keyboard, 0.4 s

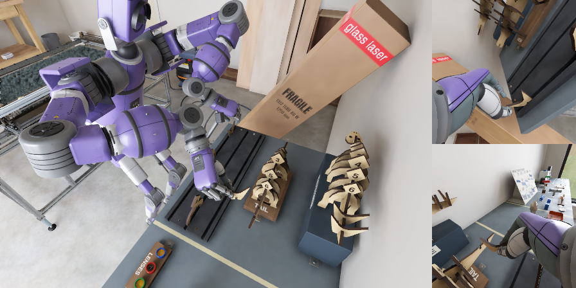R 25 507 336, 58 81 -10, -17 0 -99, 0, tips 15 35 125, 17 52 126, 6 44 69, -10 41 62. L 55 577 733, 28 87 39, -90 10 42, 14, tips 15 -26 125, 15 -67 125, 7 -44 74, -10 -40 66. Base. Camera 640, -2 70 72, 100 2 0

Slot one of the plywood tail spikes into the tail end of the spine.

R> d33 s23 e17 L> x1
